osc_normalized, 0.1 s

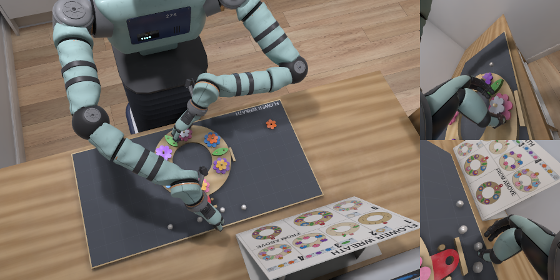R 656 -2 51, 0 0 -100, 87 50 0, 25, tips 13 21 104, 20 58 105, 6 59 106. L 350 -3 51, 0 0 -100, -51 86 0, 44, tips 13 -10 104, 21 -66 105, 6 -66 105. Base. Camera 848 -120 1128, -38 17 -91, 30 95 5

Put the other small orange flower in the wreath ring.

[0.000, 0.000, 0.000, 0.000, 0.000, 0.000, 0.36, 0.000, 0.000, 0.000, 0.000, 0.000, 0.000, 0.000, 0.000, 0.000, 0.009, 0.053, 0.052, -0.001, 0.001, 0.021, -0.14, 0.000, 0.000, 0.000, 0.000, 0.000, 0.000, 0.000, 0.000, 0.000, 0.000, 0.000, 0.000]
